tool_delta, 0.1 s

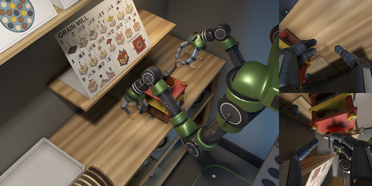R 222 1189 1252, -64 64 -42, 55 0 -83, 32, tips 0 -25 145, 12 24 146, -12 24 146. L -6 1284 998, 0 100 0, -98 0 -19, 41, tips 0 30 146, 12 -28 146, -12 -28 147. Base. Camera 1427, 1 76 65, 100 -1 0

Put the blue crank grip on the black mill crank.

R516458508501502500502t500499500i500501500m500500500 L500500500500500500499t500500500i500500500m500500500 B500500500
